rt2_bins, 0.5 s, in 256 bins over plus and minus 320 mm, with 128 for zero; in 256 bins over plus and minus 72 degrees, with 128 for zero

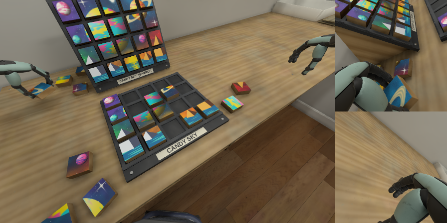R 676 -415 85, 0 0 -100, 100 0 0, 61, tips 12 2 105, 18 76 105, 4 76 105. L 529 447 75, 0 1 -100, -94 34 0, 45, tips 13 -9 105, 18 -66 105, 3 -66 105. Base. Head 4 32. Camera 257 7 333, 61 6 -79, 7 -100 -3

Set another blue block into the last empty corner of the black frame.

0 128 128 128 128 128 128 60 128 128 128 128 128 128 128 128 128 132 73 128 128 128 120 160 128 128 128 128 128 128 128 128 128 128 128 128 128 128
